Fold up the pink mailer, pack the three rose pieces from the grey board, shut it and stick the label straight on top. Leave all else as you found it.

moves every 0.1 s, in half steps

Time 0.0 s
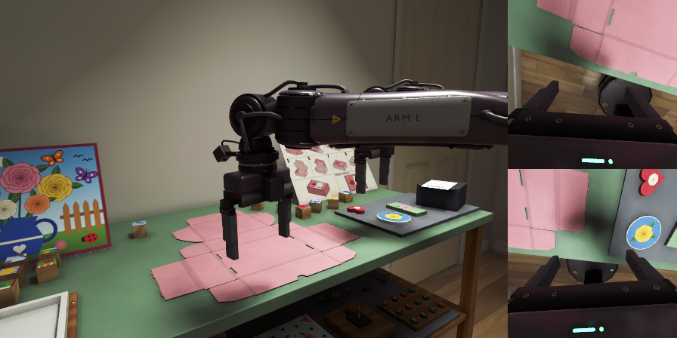C511 R572550440500600500574500567110e657503409 L499557374500600500574500567110e580504332

R502498500500500500490 L502498500500500500490
R506500500502500502500 L506490502502500502500
R512500501502500504485 L510480504504500504485
R522502505504500508500 L529478513506500504500
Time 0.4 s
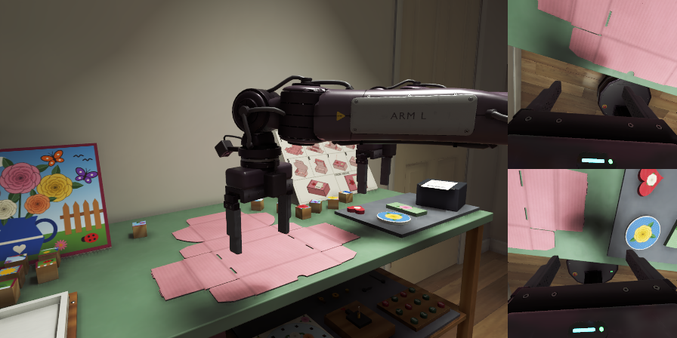C511 R573550440498600501574500567109e659503409 L500554374499600502574500567095e581504332

R530504507506500510480 L553480526508500506488
R543506510508500510500 L576488539510500508500
R551506514508500510495 L588498546512500507495
R559508515509502512500 L592504548512500509500
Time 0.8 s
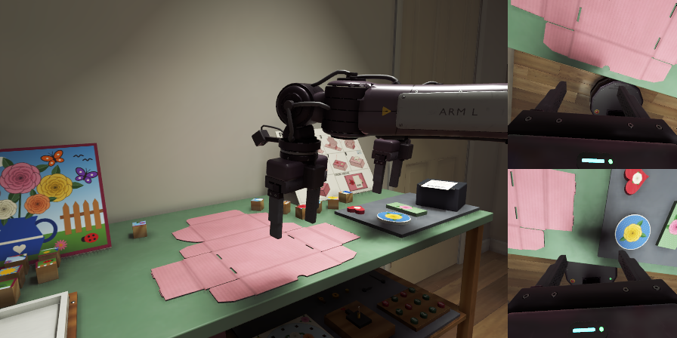C511 R583552443491599507574502567085e670504406 L517553383493599510574498567084e594504328

R563510515511502512495 L592506548512500509495
R563510515511500512500 L592506548512500507500
R559510515509500512495 L592506550512500507495
R549508514509500512500 L586506546512500507500
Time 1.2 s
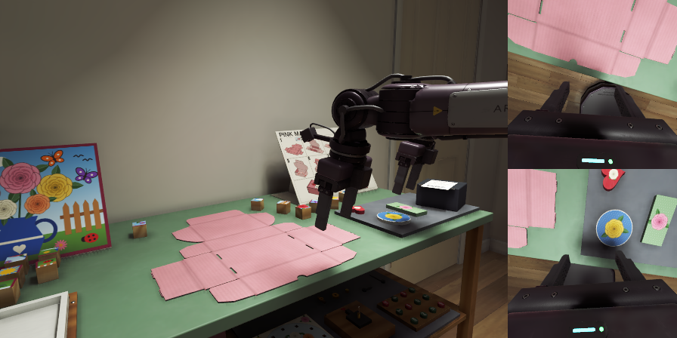C511 R596554447482597514574504567075e686502400 L537554394487597519574497567074e601502314

R539506510508500510500 L576504541512500505500
R528504507508500508500 L560504531510500506500
R520504503506500506500 L541502520508500504500
R512502501504502504500 L522500509504500502500e498498490
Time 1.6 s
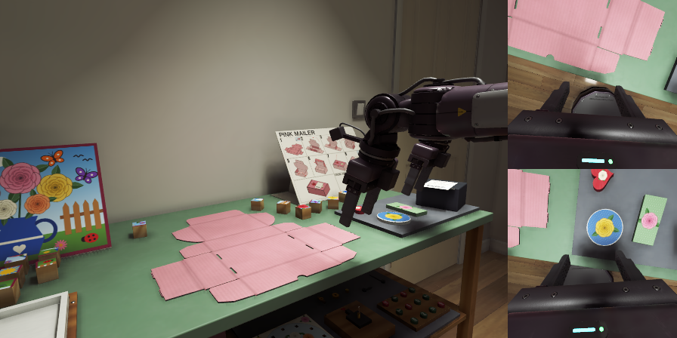C511 R601555448476595519574505567075e694500395 L549555400483595525574495567074e596500304

L510500504502500502500
R502498498500500500500
hold
hold
hold
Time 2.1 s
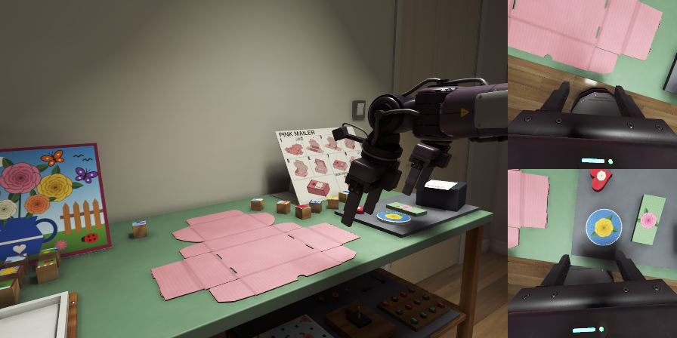C511 R602555448476595520574505567075e695499395 L549555400482595526574495567074e596500304

hold
R502500498 L502498498
hold
L502498498
R502498498
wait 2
Le486498493
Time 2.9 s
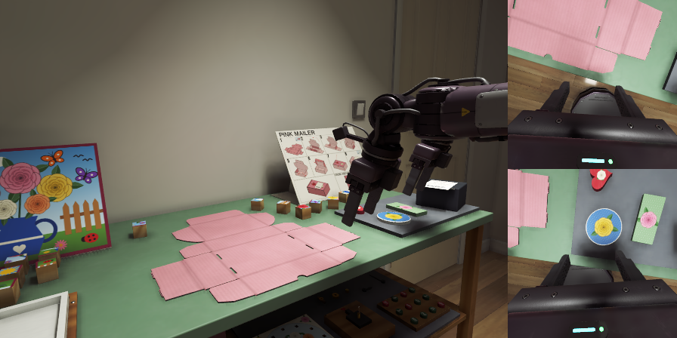C511 R602555448476595520574505567075e695499395 L550555400482595526574495567074e596500304

Le469498485
Le461498484
Le461498488
Le462496492
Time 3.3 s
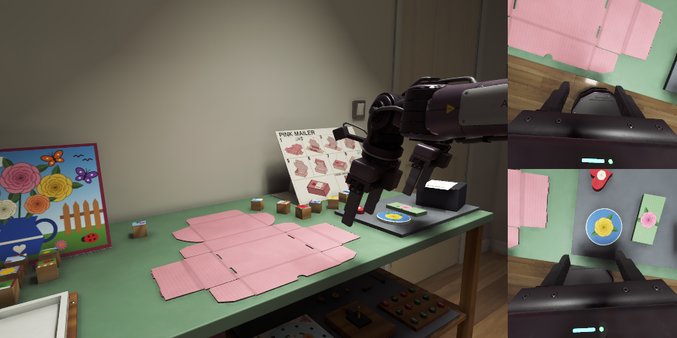C511 R602555448476595520574505567075e695499395 L549555400482595526574496567074e587499300

Le462496496
Le458496498
Le454496502
Le450494504
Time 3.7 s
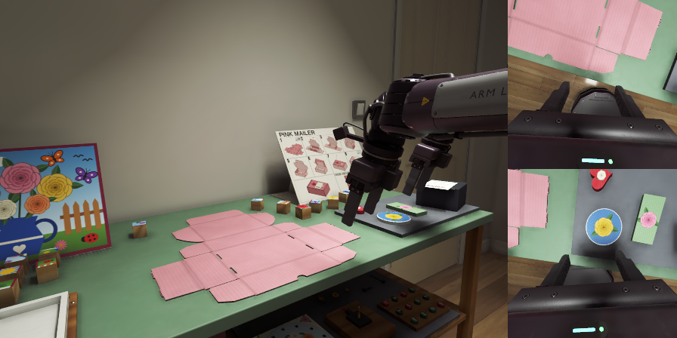C511 R602555448476595520574505567075e695499395 L549555400482595526574496567074e576498299

Le446492506
L502498500e442488509
Le436484511
Le431480513
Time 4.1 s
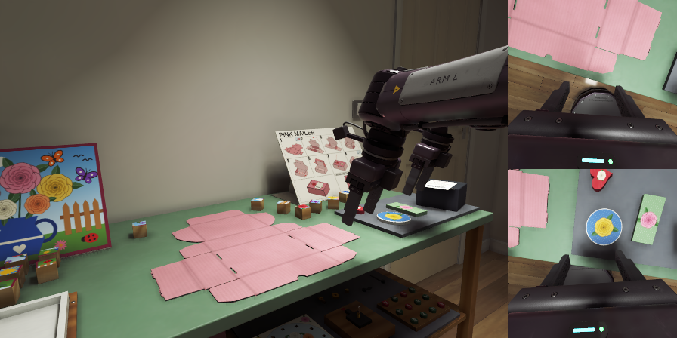C511 R602555448476595520574505567075e695499395 L549555400482595526574496567074e562495300

Le429474515
Le427470519
Le427464521
Le429460525
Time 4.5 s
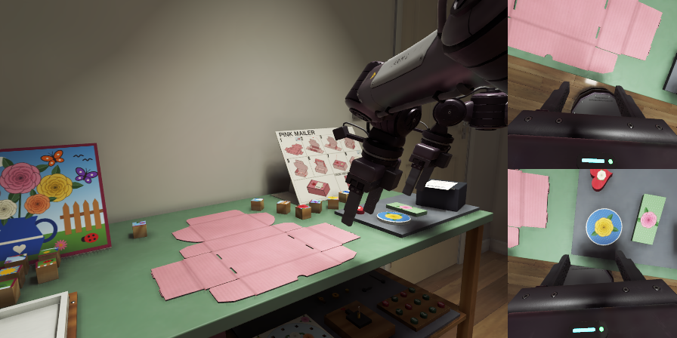C511 R602555448476595520574505567075e695499395 L549555400482595526574496567074e546488304

Le441464525
hold
hold
hold
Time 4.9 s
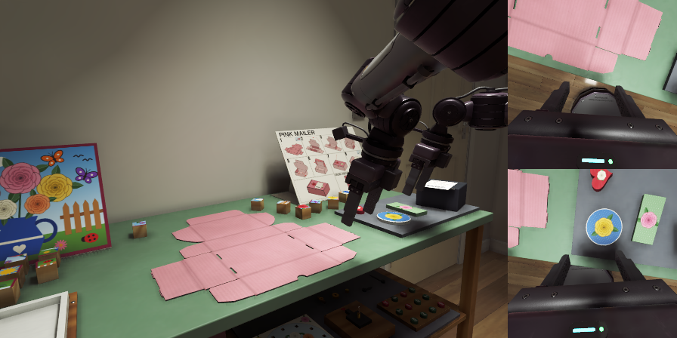C511 R602555448476595520574505567075e695499395 L549555400482595526574496567074e539483307

hold
hold
Re500500506
Re509500524
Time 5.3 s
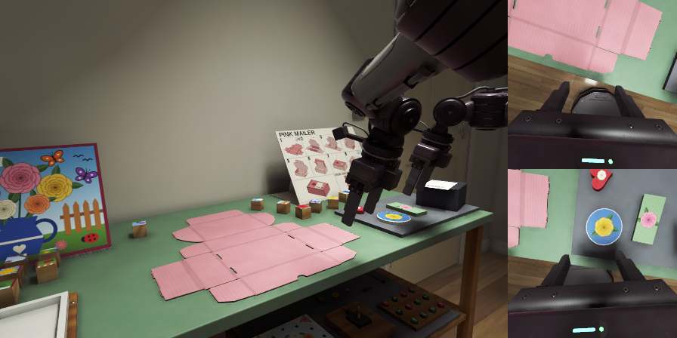C511 R602555448476595520574505567075e696499396 L549555400482595526574495567074e539483307

Re514498537
Re512498539
Re508498540
Re504496544
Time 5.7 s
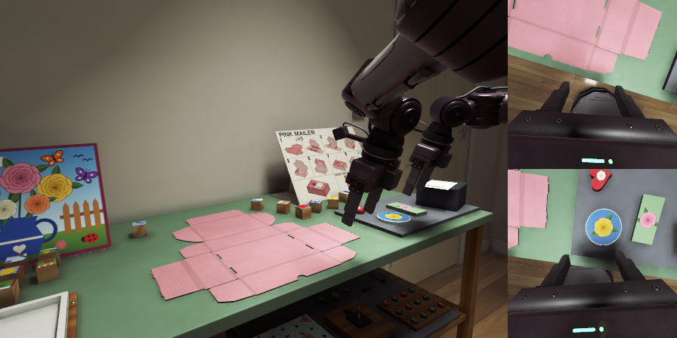C511 R602555448476595520574504567075e699498405 L549555400482595526574495567074e539483307

Re502496548
Re500494552
Re498492554
Re497488560
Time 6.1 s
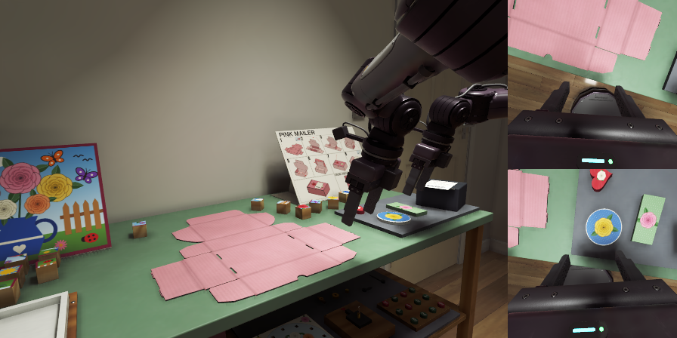C511 R602555448476595520574504567075e700496417 L549555400482595526574495567074e539483307

R500500498e495484566
Re493480570
Re491476572
Re487470575
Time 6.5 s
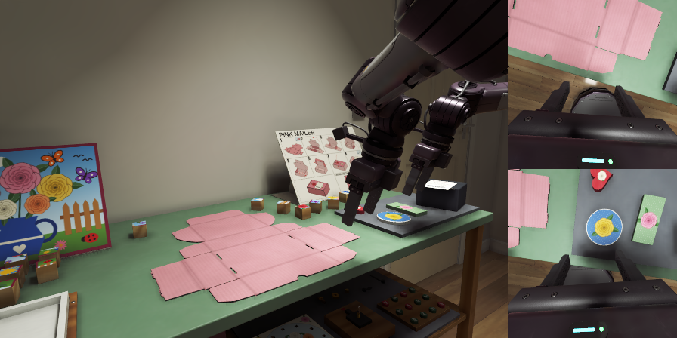C511 R602555448476595520574504567075e700491433 L549555400482595526574496567074e539483307

Re485466575
Re483462571
Re479460567
R502498500e484468549
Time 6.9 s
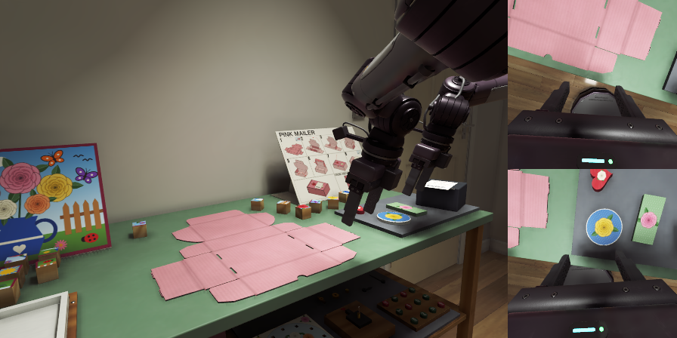C511 R602555448476595520574504567075e696483449 L549555400482595526574496567074e539483307

Re493486520
hold
hold
B500502499
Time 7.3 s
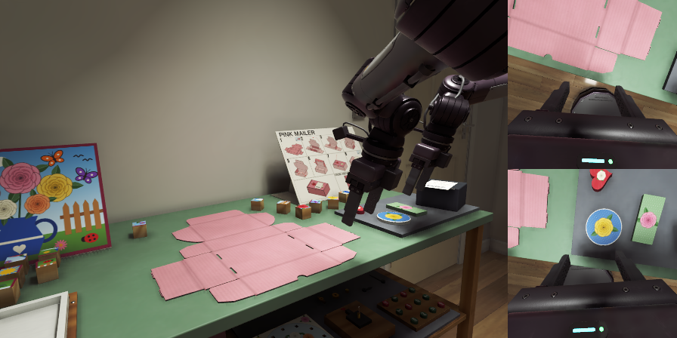C511 R602555448476595520574505567075e695481452 L550555400482595526574496567074e539483307

B502509497
B504518494
R496500496500500500500 B507528490
R494498494 B509537487
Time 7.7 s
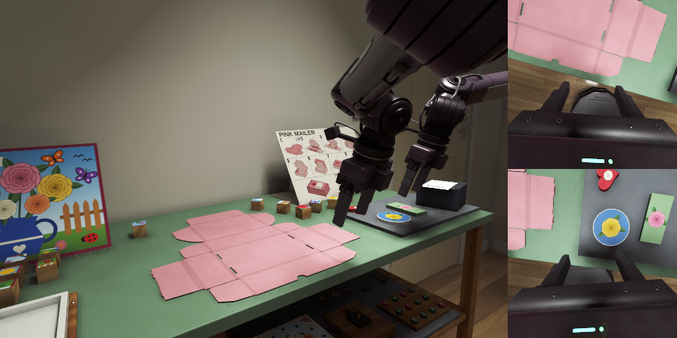C511 R596555445476595520576505565075e690481447 L543555398483595526575496566074e531483305

B510545485
B512551483
B513555481
B514558479
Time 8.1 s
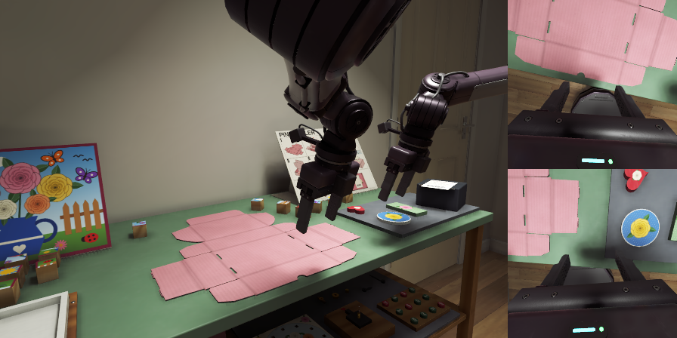C511 R580555435477595521579505561075e676481433 L524555392484595527579496561074e509483300

B514560478
L500500498 B515560479
B514559480
B513557480
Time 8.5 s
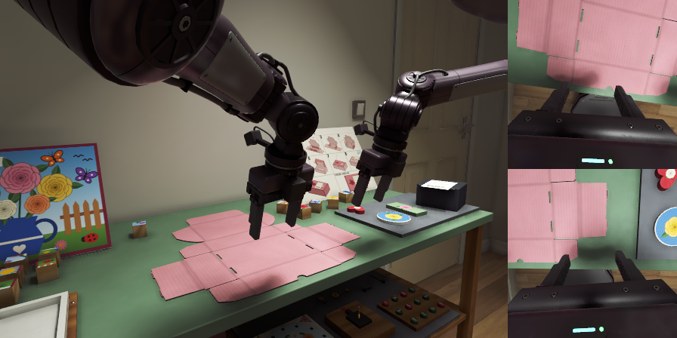C511 R561555426479595523583505556075e657481418 L502555386486595528583495556074e482483296

B512553481
B511548483
B510541486
B508532489
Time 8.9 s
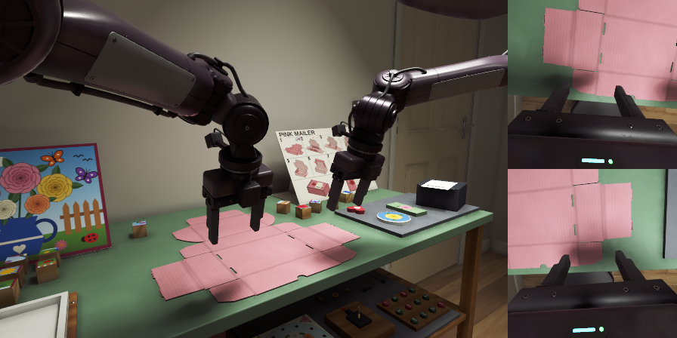C511 R546555419480595524585505552075e641481406 L486555383488595529585495552074e460483293

B505523492
B503514494
hold
hold
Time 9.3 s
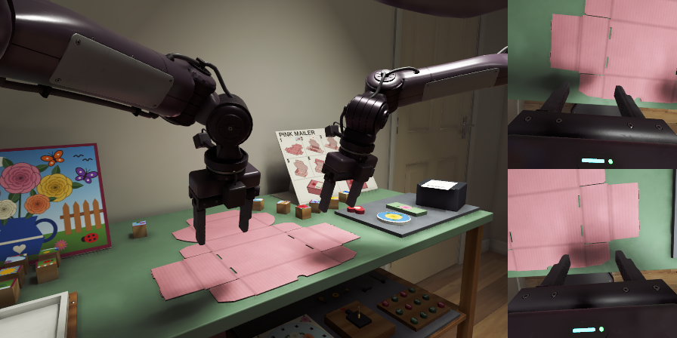C511 R543555418481595524586505550075e636480403 L482555382488595529586495551074e453483293

hold
hold
hold
hold
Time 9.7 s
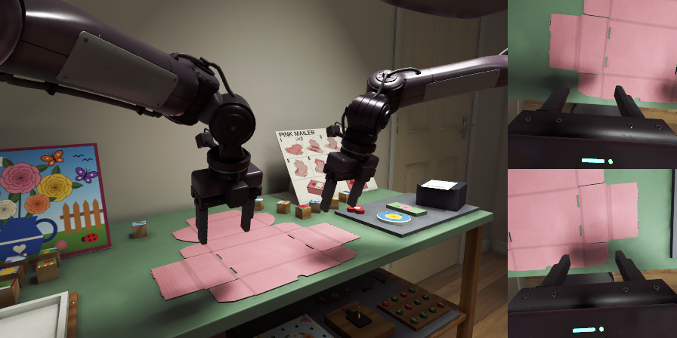C511 R544555418480595524586505550075e636481403 L483555383488595529586496551074e453483293

hold
hold
hold
R502510500 L502510500
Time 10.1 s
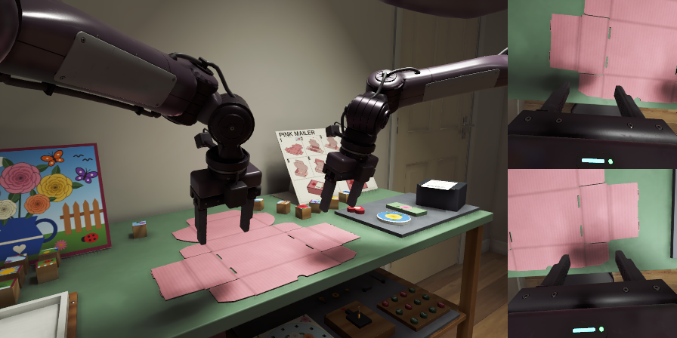C511 R544555418480595524586505551075e636481403 L483555383488595529586495551074e453483293

R502524500 L502524500
R502542500 L502542502
R504560502 L502558502
R504572502 L504570504
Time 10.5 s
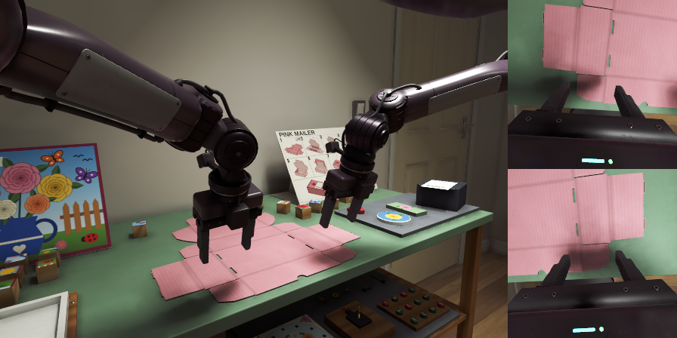C511 R544566419481595524586505550075e636481402 L483566383488595528586496551074e453483294

R506574502 L504574504502502500500
R504562502 L502562504
R502546500 L502546502
R502532498e488504503 L502532500
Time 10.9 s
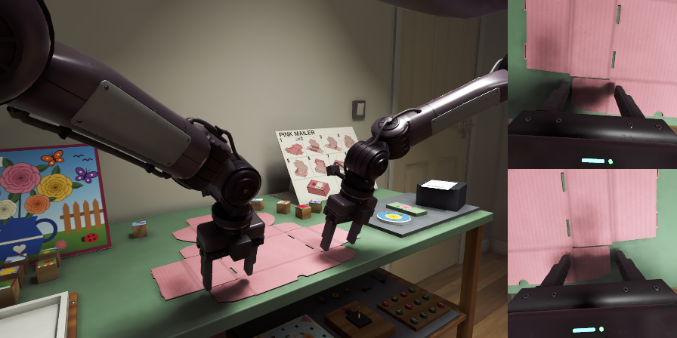C511 R545579420481595524586505550075e633483401 L483579384488595529586495550074e455485297

R502522496 L502524498
R500516500 L502518496
R500514498 L502516498
R500512500
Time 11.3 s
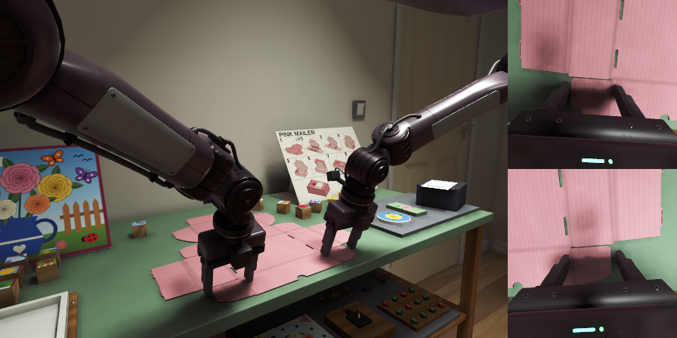C511 R545582419481595525586504550075e632484402 L483582384487595530586496550075e456486298

L502512498
hold
R500512500498500502500
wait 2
R496508496 L506508500
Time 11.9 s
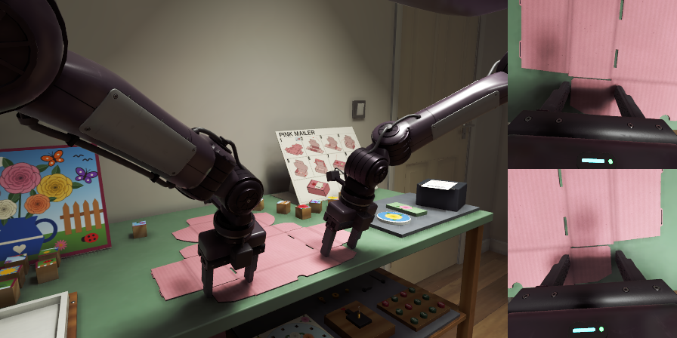C511 R545582419481595525586503550075e631484402 L483582384487595529586496550075e456486298

R490506492 L512504503
R488504491 L514502505500500496500
R485502489 L514502503
L510500502
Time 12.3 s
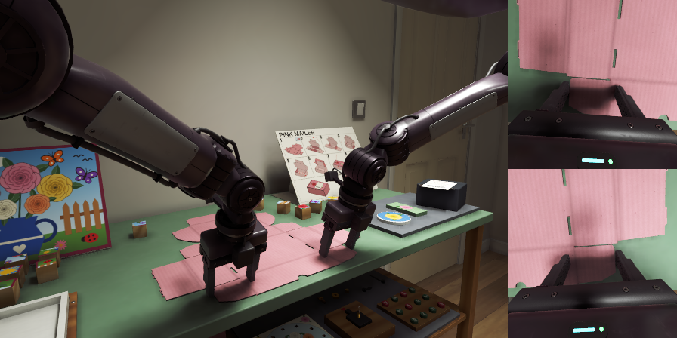C511 R544582419481595525586504550075e631485401 L484582385487595528586496550075e457487299

R492502494500500502500 L510500502500500500500
R494498494504500496500 L510498502498500504500e501502514
R494496494507500488500 L508496502494500510500
R494494494509500486500 L508492502491500514500
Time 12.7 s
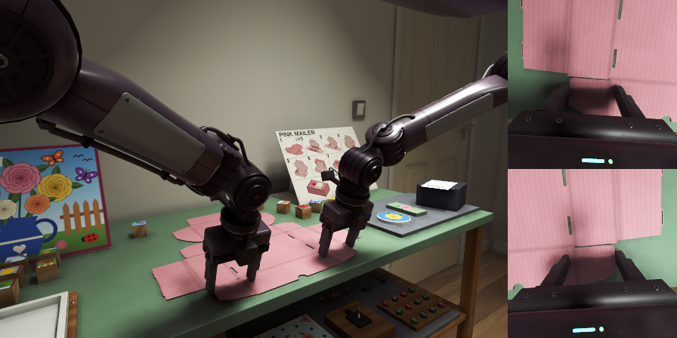C511 R543581419488595529586496550075e629486401 L484581385481595525586504550075e457487301

R494492494507500488500 L508490502491500514500
R492484494 L510484502
R490474492498500502497 L512474503502502496497
R487464489494500510500 L516464505508500490500
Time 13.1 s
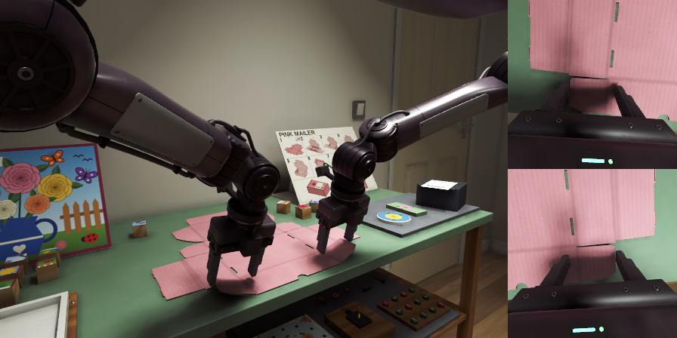C511 R542577419491595530586492550076e627487401 L485577385478595523586508550075e459489302

R483460485493500514500e518492499 L520460507509500486500
R481462485489500519500e520490501 L522462509511502481500
R481468485487500523500 L520466509513500479500
R490482490491500516500 L514478505513500477488
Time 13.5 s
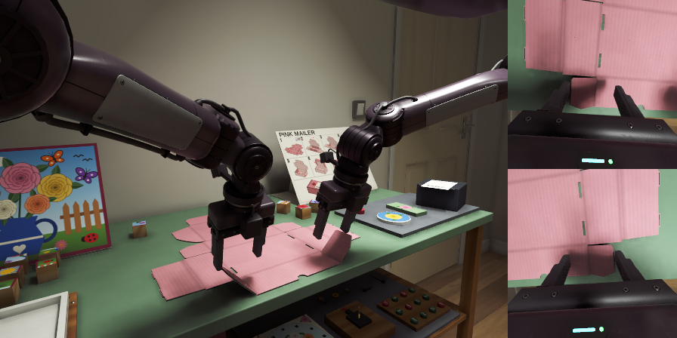C511 R540570417479595524587506550073e632485400 L488569387489595530586494550067e458487297

R502498498 L500492498513500475482
R514520505502500496500 L490506490515502473500
R525538513506500490503 L473514483517500473496
R523548513508500490500 L473526483515500475500
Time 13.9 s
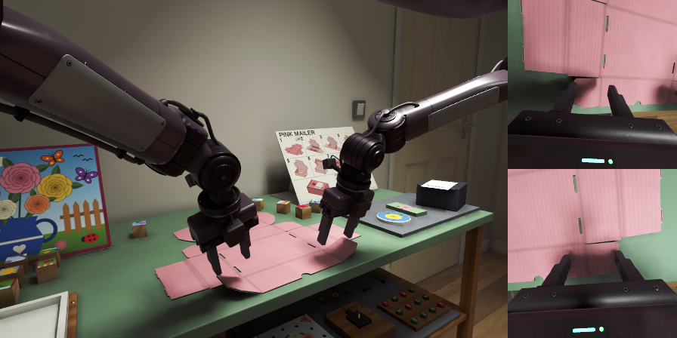C511 R543575419483595526587502550072e633485400 L484571385508591540583472548051e454483289

R516550507506500490500 L479536485513500477500e491484482
R508536502504500494500 L490530490513500481500
R502520498 L496516494509500486496
R502510498 L506494502506500492500
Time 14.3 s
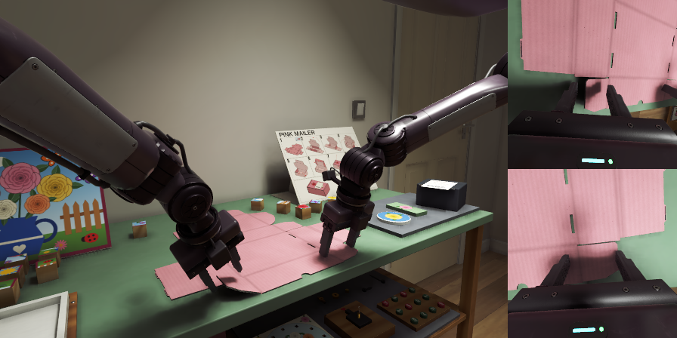C511 R544581419486595528587498550075e630486400 L482577383519586547578458546047e453480286

L512478509504500496495
R502510498 L519470511
L525466513500500498493
L531470517
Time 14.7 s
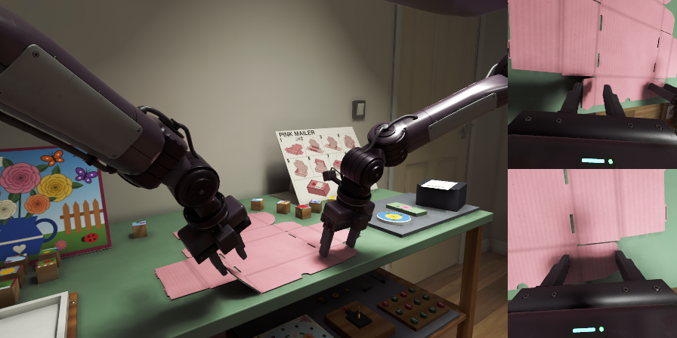C511 R544581419485595528587499550075e630486400 L487570386521585548578456545036e452480285

L535476520500500500491
L539486522
L541496522500500500497
L541510522
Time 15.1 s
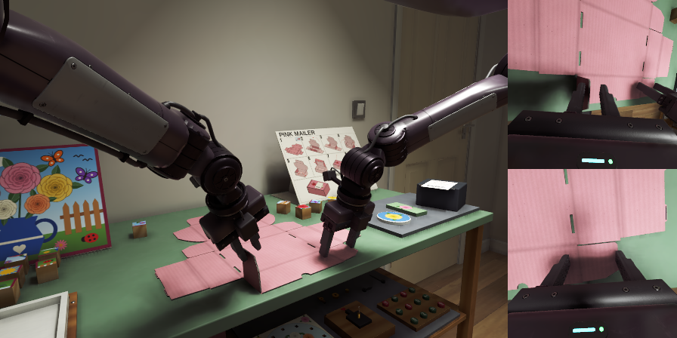C511 R544581419485595528587499550075e630486400 L495568391520586548578456545024e455483288

L539522522
L537532520
R502510498502500496492 L531536517
L520538509
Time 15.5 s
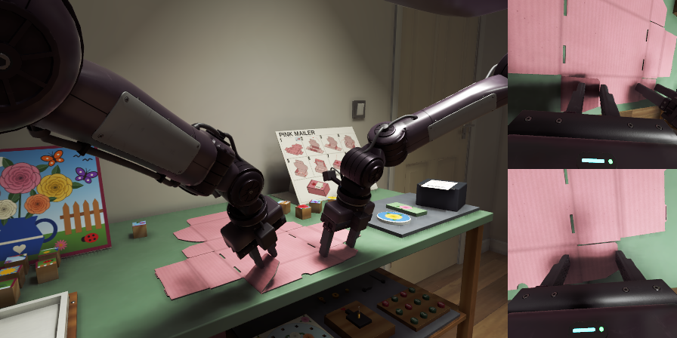C511 R544581419486595528587499550075e630486400 L503575395521585548578456545024e461489294

R502508498500500500485 L510534506
R502498498493500512500 L504524502e503506512
R510486502487500523489 L502510500
R504476500483500529500
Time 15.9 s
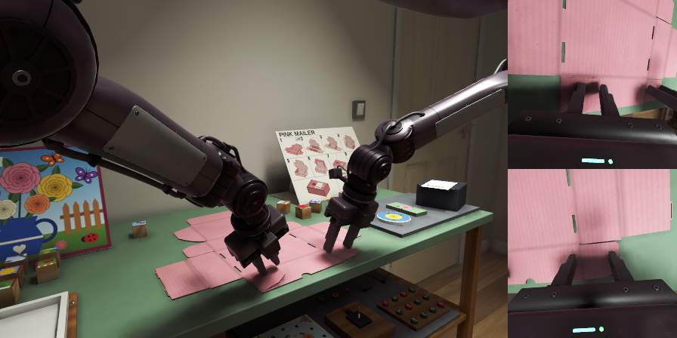C511 R544579419474594521586513550053e634484400 L503579396521586548578456545023e462491296

R498468498481500531493
R494466494481500533500
R490464492481500531494
R483464489485500523500e518478507
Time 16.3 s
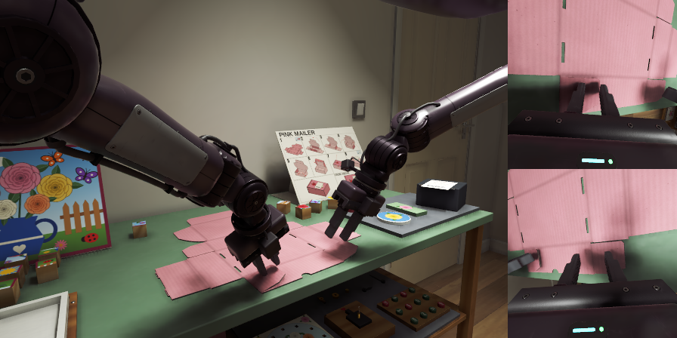C511 R542572418453588508580539546040e643478400 L503579396520586547578457545023e462491296

R477468487493500514492
R471476483496500508500
R467484478498500502492
R461494476
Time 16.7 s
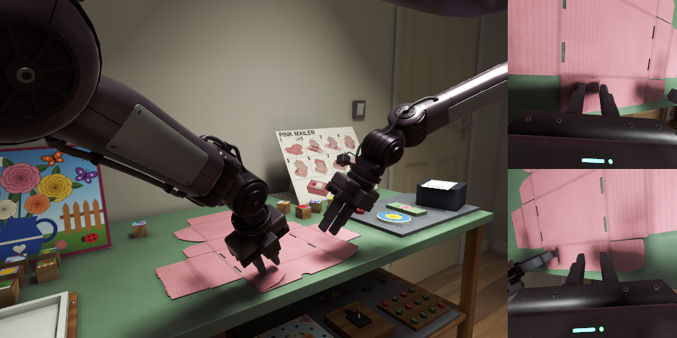C511 R536567414449586506578544545024e642478401 L503579396520586547578457545023e462491296

R459506476
R461520476
R465530478
R471534479
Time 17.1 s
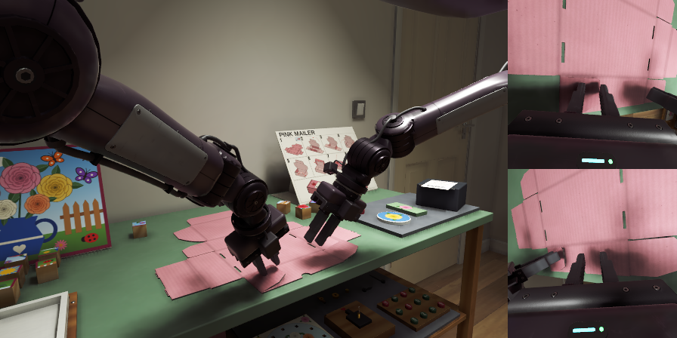C511 R527573409449586506578544545024e635484399 L503579396520586547578457545023e462491296

R477536485
R488530491
R494520494
hold
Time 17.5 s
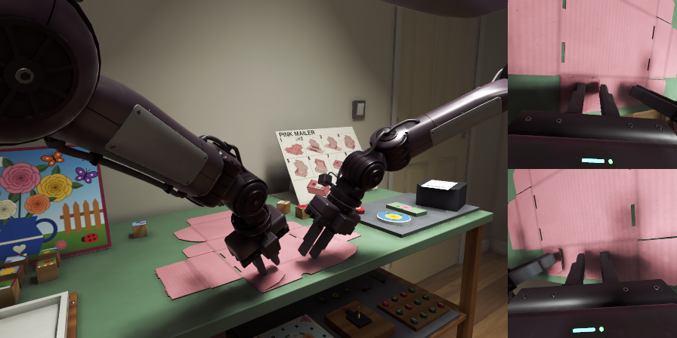C511 R524578408449586506578544545024e631488397 L503579396520586547578456545023e462491296

R502502498
R502500500
hold
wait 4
R500500502
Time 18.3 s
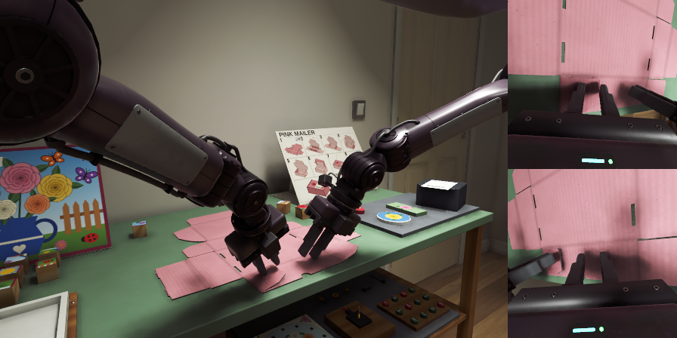C511 R524579408449586506578544545024e631488397 L503579396520586547578456545023e462491296

hold
hold
R502498498
R504492500502500498527
R506480502506498492500 L502506498
